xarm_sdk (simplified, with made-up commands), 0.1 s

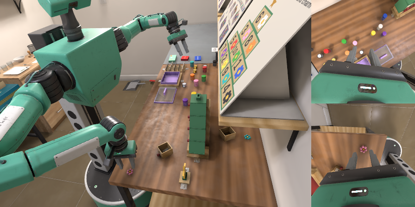R 393 -287 55, 1 0 -100, -92 -39 -1, 39. L 415 412 238, 45 -24 -86, -48 -88 0, 40. Base. Camera 781 -629 697, -41 69 -59, 90 41 -14
right.set_servo_cartesian([392.7, -287.2, 54.9, -179.6, -0.3, -66.9])
right.set_gripper_position(300)
left.set_servo_cartesian([414.8, 411.9, 237.7, -179.8, -30.5, -28.7])
left.set_gripper_position(310)
base.move(0.0, 0.0, 0.0)

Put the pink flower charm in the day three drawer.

right.set_servo_cartesian([392.0, -286.6, 47.3, -179.6, -0.3, -66.9])
left.set_servo_cartesian([414.9, 412.0, 237.6, -179.8, -30.5, -28.6])
base.move(0.1, 0.0, 0.0)
